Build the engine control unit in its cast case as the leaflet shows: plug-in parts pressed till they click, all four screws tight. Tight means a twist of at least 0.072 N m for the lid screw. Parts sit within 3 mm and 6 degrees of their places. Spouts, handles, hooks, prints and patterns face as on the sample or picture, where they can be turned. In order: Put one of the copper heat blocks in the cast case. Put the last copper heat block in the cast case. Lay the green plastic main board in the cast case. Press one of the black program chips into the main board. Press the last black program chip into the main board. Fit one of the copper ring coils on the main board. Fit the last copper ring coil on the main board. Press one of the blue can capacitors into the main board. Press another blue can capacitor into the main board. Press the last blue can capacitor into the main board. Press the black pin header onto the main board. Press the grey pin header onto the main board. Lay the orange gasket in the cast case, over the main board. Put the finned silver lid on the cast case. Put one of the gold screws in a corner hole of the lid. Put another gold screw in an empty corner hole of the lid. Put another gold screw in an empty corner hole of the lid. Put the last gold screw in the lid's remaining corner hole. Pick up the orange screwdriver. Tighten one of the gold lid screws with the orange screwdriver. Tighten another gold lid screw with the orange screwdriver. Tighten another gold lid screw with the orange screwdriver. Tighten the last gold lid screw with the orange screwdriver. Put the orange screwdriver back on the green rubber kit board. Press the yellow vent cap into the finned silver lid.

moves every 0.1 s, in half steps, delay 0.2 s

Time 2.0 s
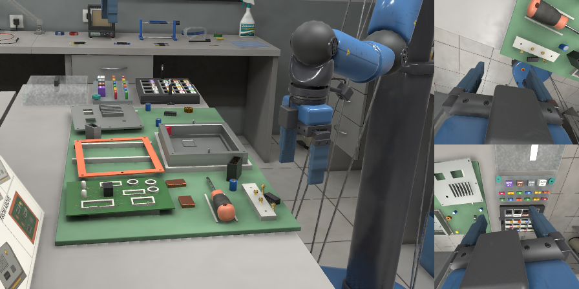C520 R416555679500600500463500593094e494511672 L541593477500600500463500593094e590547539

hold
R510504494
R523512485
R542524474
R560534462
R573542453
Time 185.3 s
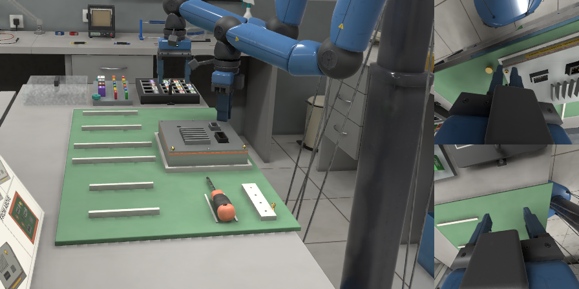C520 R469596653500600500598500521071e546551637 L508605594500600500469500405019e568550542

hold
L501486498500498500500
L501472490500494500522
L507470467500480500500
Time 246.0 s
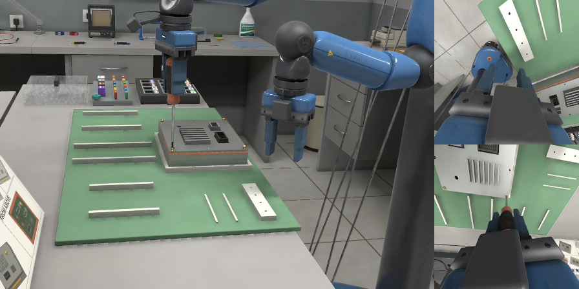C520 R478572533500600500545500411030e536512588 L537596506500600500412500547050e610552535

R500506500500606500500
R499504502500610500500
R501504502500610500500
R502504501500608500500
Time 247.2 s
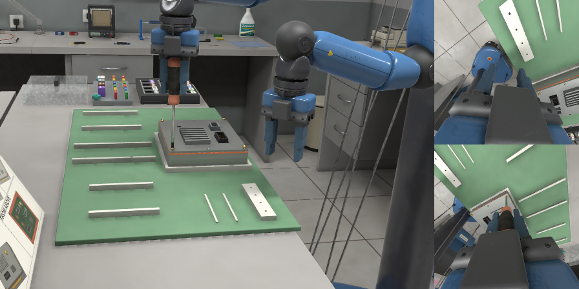C520 R479573533499600500404499530030e536513589 L537596506500600500412500547050e610552535

R500506500501610498500
R502506501500610500500
R502506501500610500500
R500506500500608500500
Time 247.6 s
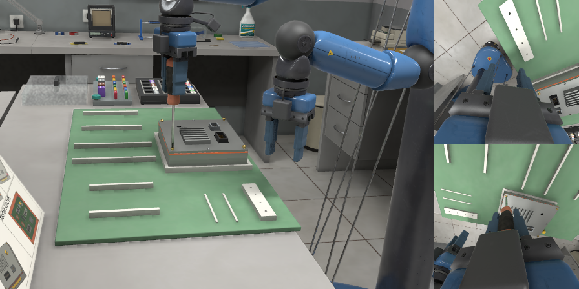C520 R479573533499600500467500595030e536512589 L537596506500600500412500547050e610552535

R500506500498608499500
R500506500498610499500
R500506500498610499500
R500506500500610500500
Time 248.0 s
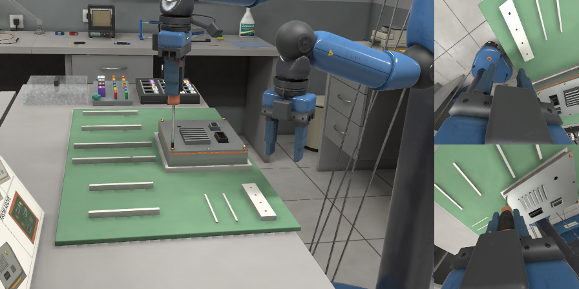C520 R479573533500600500547500588030e536512588 L537596506500600500412500547050e610552535

R500506500500610500500
R500506500498608499500
R500506500498608499500
R500506500500610500500
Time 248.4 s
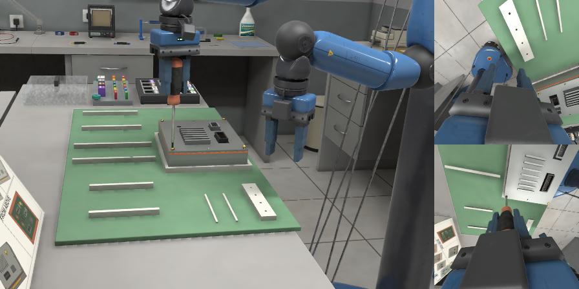C520 R479573533500600500594500535030e536512588 L537596506500600500412500547050e610552535

R500506500500610500500
R500506500500602500500
R500506500500564500500
hold
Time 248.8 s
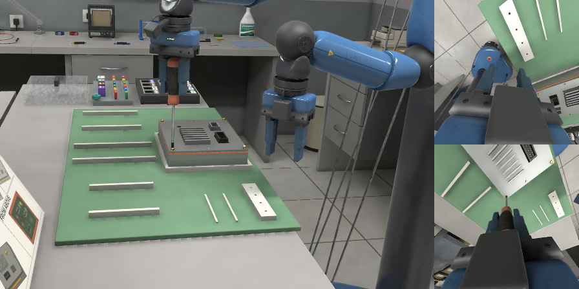C520 R478573533500600500590500456030e535512588 L537596506500600500412500547050e610552535

hold
hold
R502498501498496499500
R502492501500486500500
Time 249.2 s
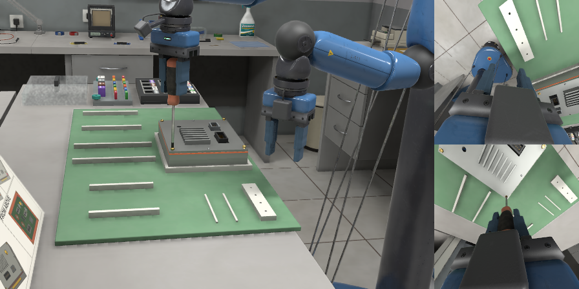C520 R478573533500600500585500448030e535512588 L537596506500600500412500547050e610552535

R502490501500448500500
R502492501500406500500
R502498501500388500500
R500498500500386500500
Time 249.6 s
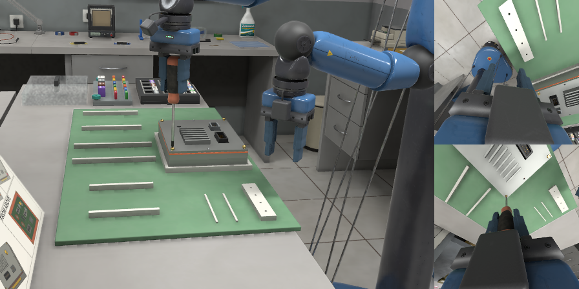C520 R479572533500600500600500495030e536513589 L537596506500600500412500547050e610552535

R499498502500386500500
R499498502500386500500
R500500500500386500500
R500498500500386500500
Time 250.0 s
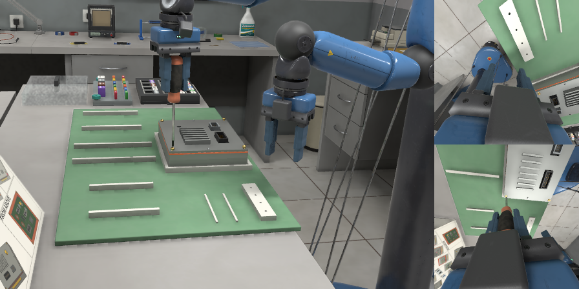C520 R479571533500600500576500565030e536513589 L537596506500600500412500547050e610552535

R500498500500384500500
R500498500500384500500
R500500500500386500500
R500500500500386500500
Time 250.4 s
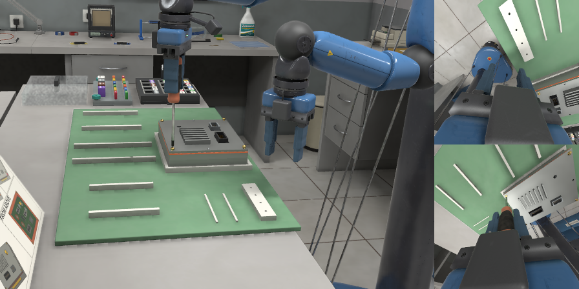C520 R478571533500600500488500599030e536512589 L537596506500600500412500547050e610552535

R500500500500386500500
R500498500500384500500
R502498501499384502500
R502500501499386502500
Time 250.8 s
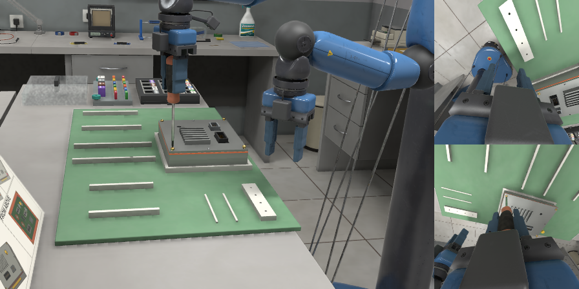C520 R478571533500600500422500563030e535512588 L537596506500600500412500547050e610552535

R502502501500386500500
R500500500500386500500
R500502500500386500500
R500506500501384502500
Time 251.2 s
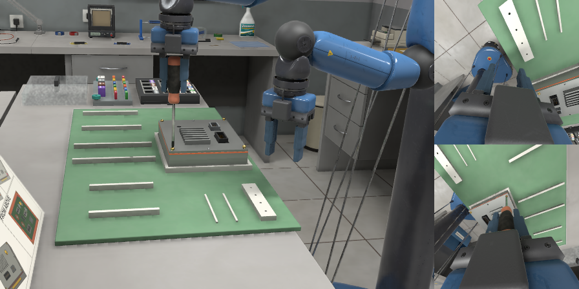C520 R478572533500600500404500471030e536512589 L537596506500600500412500547050e610552535

R500506500499384502500
R500506500500394500500
R500508500500434500500
R500506500500484500500
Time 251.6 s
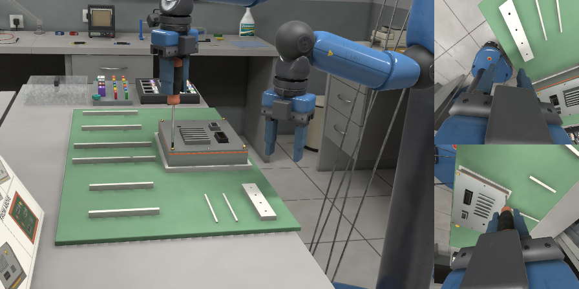C520 R478573533500600500449500414030e536512588 L537596506500600500412500547050e610552535

R500506500500546500500
R500506500500594500500
R500506500500614500500
R500508500500616500500
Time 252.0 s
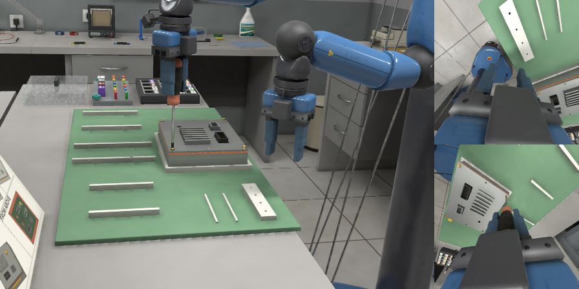C520 R478573533500600500422500437030e535512588 L537596506500600500412500547050e610552535

R500508500500618500500
R499508502499618502500
R499508502498618499500
R499508502498618499500
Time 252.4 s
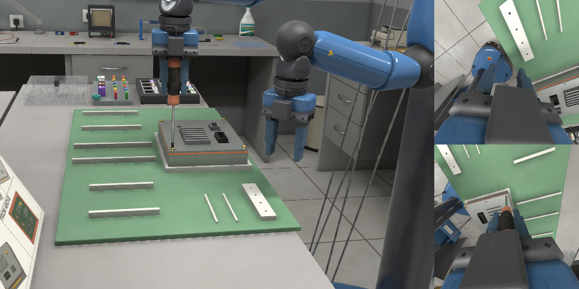C520 R478573533500600500400500509030e536512588 L537596506500600500412500547050e610552535

R500508500500618500500
R500508500500618500500
R500508500500618500500
R502508501500618500500
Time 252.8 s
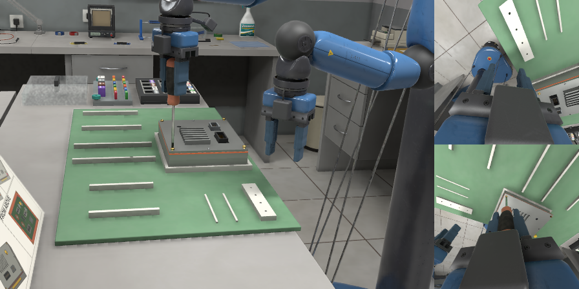C520 R478573533500600500443500582030e536512588 L537596506500600500412500547050e610552535

R502508501500618500500
R501508502498618499500
R501508502498618499500
R500508500500618500500
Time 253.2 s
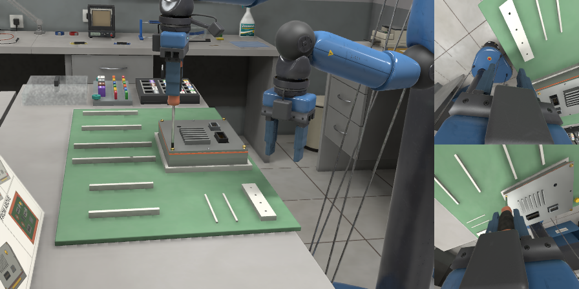C520 R479573533500600500537500593030e536512589 L537596506500600500412500547050e610552535

R500508500500618500500
R500508500500618500500
R500508500498620499500
R500508500498618499500
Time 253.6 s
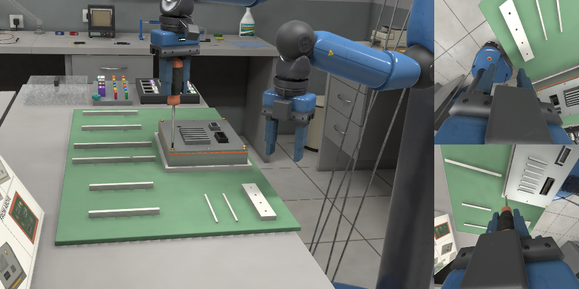C520 R479573533500600500591500541030e536512588 L537596506500600500412500547050e610552535

R500508500500618500500
R500508500500610500500
R502508501500570500500
R502508501500526500500
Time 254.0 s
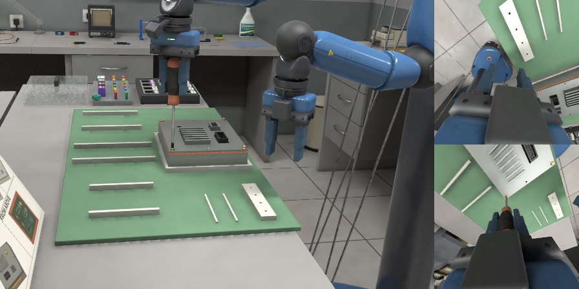C520 R479573533500600500591500458030e536512588 L537596506500600500412500547050e610552535

hold
hold
R500500500498498499500
R500492500500486500500
R500490500500448500500
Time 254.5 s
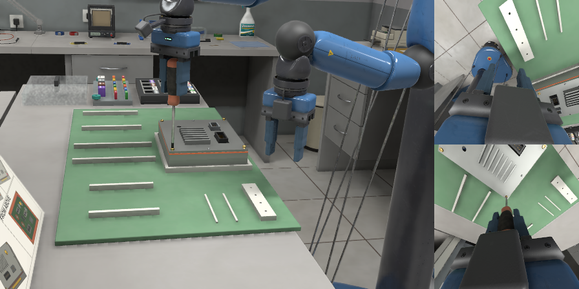C520 R479573533500600500586500449030e536513589 L537596506500600500412500547050e610552535

R500494500500408500500
R502498501500390500500
R502496501500386500500
R501498502500386500500
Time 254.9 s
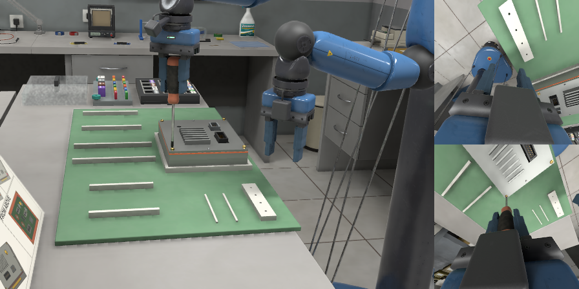C520 R478572533500600500600500495030e536513589 L537596506500600500412500547050e610552535

R499500502500386500500
R498500499500384500500
R500498500500384500500
R500498500500386500500
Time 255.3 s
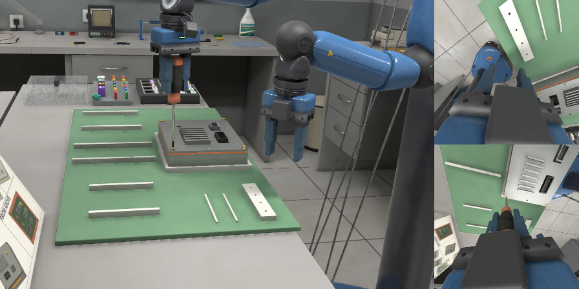C520 R479572533500600500568500573030e536513589 L537596506500600500412500547050e610552535

R500500500500386500500
R500498500500386500500
R502498501500386500500
R500500500499386502500
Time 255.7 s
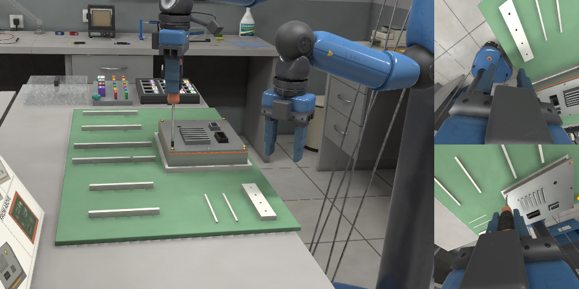C520 R478572533500600500487500599030e536512589 L537596506500600500412500547050e610552535

R500500500499386502500
R500500500502386501500
R500498500502386501500
R502500501500384500500
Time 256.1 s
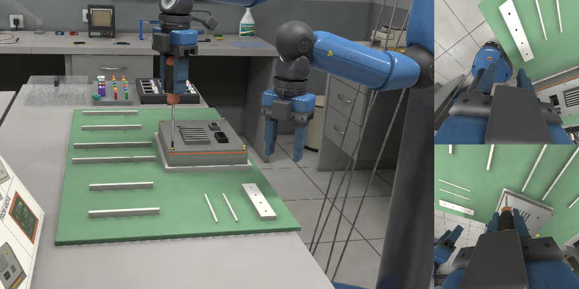C520 R478572533500600500411500545030e536512588 L537596506500600500412500547050e610552535

R502502501500384500500
R500504500500386500500
R501504498499386502500
R500506500499386502500
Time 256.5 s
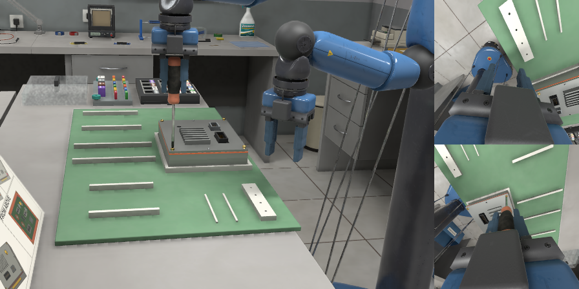C520 R478572533500600500408500460030e536512588 L537596506500600500412500547050e610552535

R500506500500394500500
R500508500500434500500
R500508500500484500500
R500508500500544500500
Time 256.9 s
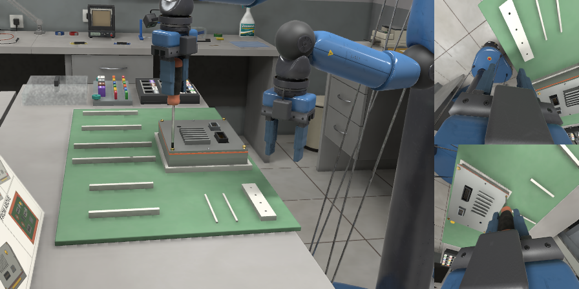C520 R478573532500600500454500411030e535512588 L537596506500600500412500547050e610552535

R500508500498592499500
R500508500498614499500
R500508500500618500500
R500508500500618500500
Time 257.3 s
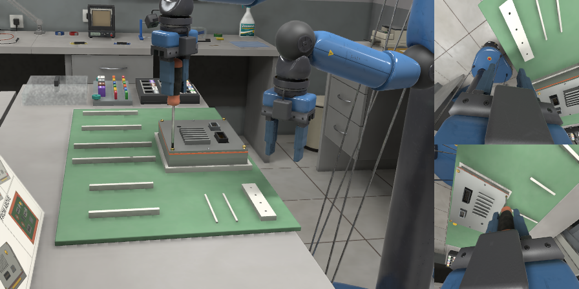C520 R478573533500600500416500446030e535512588 L537596506500600500412500547050e610552535

R499508502500618500500
R499508502498618499500
R499508502498618499500
R499508502500618500500
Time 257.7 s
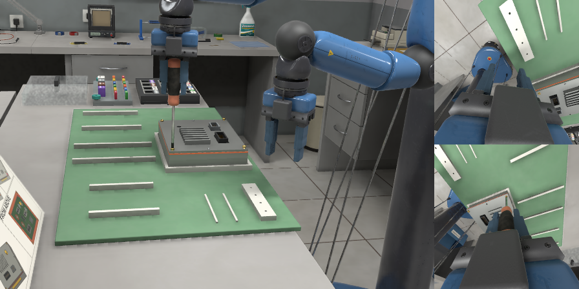C520 R478573533500600500402500519030e535512588 L537596506500600500412500547050e610552535

R500508500500618500500
R502508501500618500500
R502508501500618500500
R501508502500620500500
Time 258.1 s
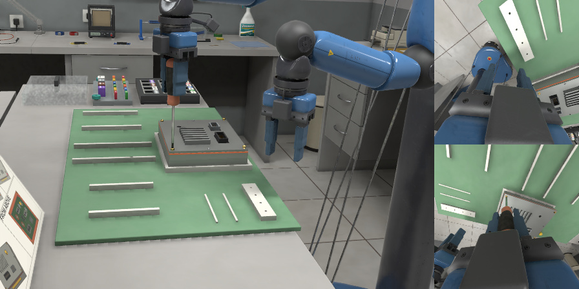C520 R478573533500600500452500588030e536512588 L537596506500600500412500547050e610552535

R501508502498618499500
R501508502498618499500
R502508501500618500500
R500508500501618498500
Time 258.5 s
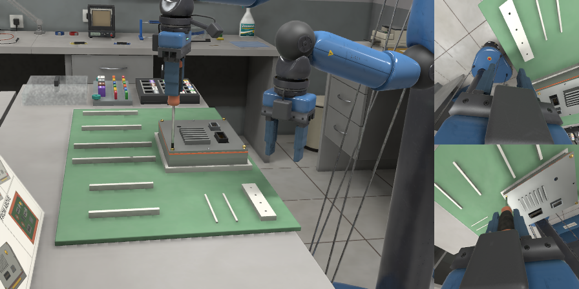C520 R479573533499600500537501593030e536513589 L537596506500600500412500547050e610552535

R500508500501618498500
R502508501500618500500
R502508501500618500500
R502508501498618499500
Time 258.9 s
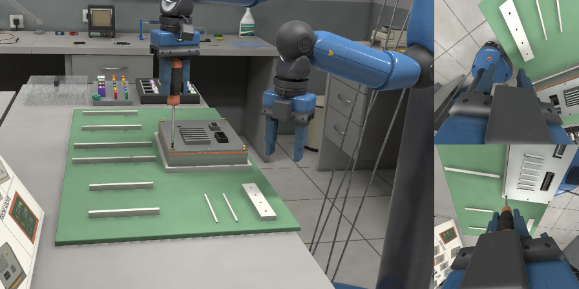C520 R479573533500600500595500530030e536512588 L537596506500600500412500547050e610552535

R500508500498612499500
R500508500500570500500
R500508500500526500500
hold
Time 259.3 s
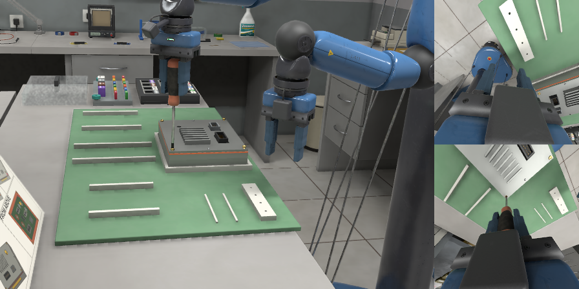C520 R479573533500600500588500452030e536512588 L537596506500600500412500547050e610552535

hold
R500500500500498500500
R500494500500486500500
R500492500500448500500
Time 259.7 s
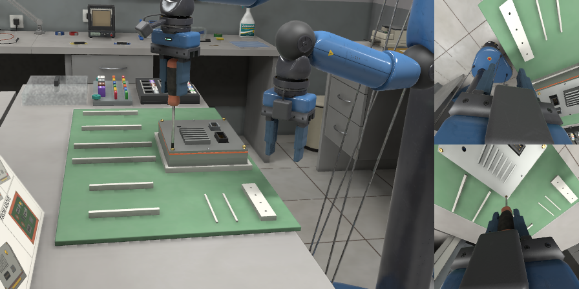C520 R479573533499600500586501448030e536513588 L537596506500600500412500547050e610552535

R500494500500408500500
R502496501500390500500
R502496501500386500500
R501498502500384500500
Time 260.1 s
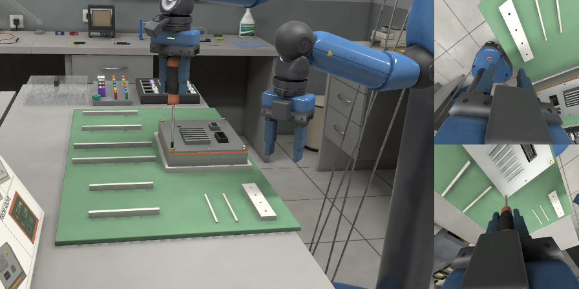C520 R479572533499600500600501495030e536513589 L537596506500600500412500547050e610552535

R499500502500386500500
R498500499500386500500
R498498499500386500500
R500498500500384500500
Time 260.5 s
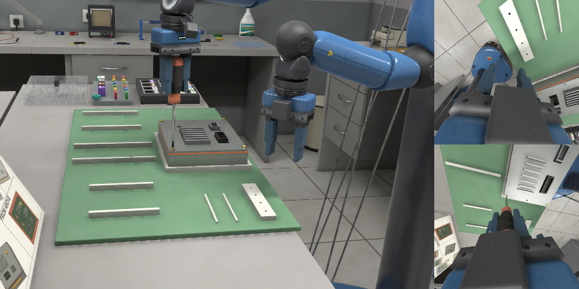C520 R479572533500600500568501573030e536513589 L537596506500600500412500547050e610552535

R502500501502386501500
R502498501502386501500
R500498500500384500500
R500500500500384500500
